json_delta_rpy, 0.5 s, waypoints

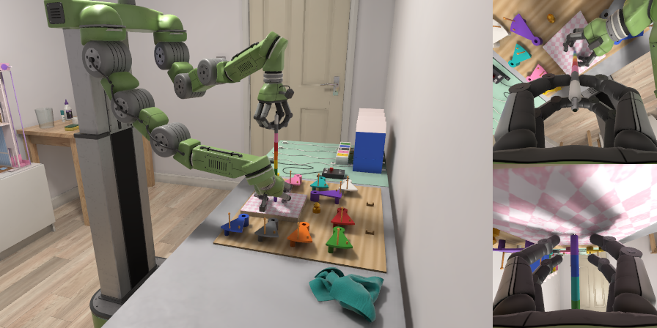R 608 -79 831, 0 79 -61, -100 0 0, 44, tips 19 -30 146, 18 31 146, -18 29 147, -18 -29 147. L 594 -72 1055, 0 0 -100, -61 -79 0, 7, tips 19 11 129, 18 -12 130, -18 -5 129, -18 6 129. Base. Camera 888 -1159 1310, -32 89 -31, 94 33 -1

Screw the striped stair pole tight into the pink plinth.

{"right": {"position": {"x": -4.1, "y": 1.0, "z": -8.9}, "rotation": {"roll": -0.3, "pitch": -0.2, "yaw": 0.2}, "thumb": {"thumb_x": 0.9, "thumb_y": -1.0, "thumb_z": 0.2}, "index": {"index_x": 0.0, "index_y": -0.9, "index_z": 1.5}, "middle": {"middle_x": 0.0, "middle_y": 0.3, "middle_z": 0.0}, "ring": {"ring_x": 0.0, "ring_y": -0.3, "ring_z": 0.0}}, "left": {"position": {"x": 18.2, "y": 6.4, "z": 0.4}, "rotation": {"roll": -0.3, "pitch": 0.1, "yaw": -60.9}, "grip": 0.00, "thumb": {"thumb_x": -0.3, "thumb_y": -11.2, "thumb_z": -7.7}, "index": {"index_x": 0.0, "index_y": 19.5, "index_z": -12.7}, "middle": {"middle_x": 0.0, "middle_y": 18.0, "middle_z": -12.0}, "ring": {"ring_x": 0.0, "ring_y": -18.0, "ring_z": -12.0}}, "base": {"forward": -0.4, "left": -0.2, "turn_left": 0.1}}
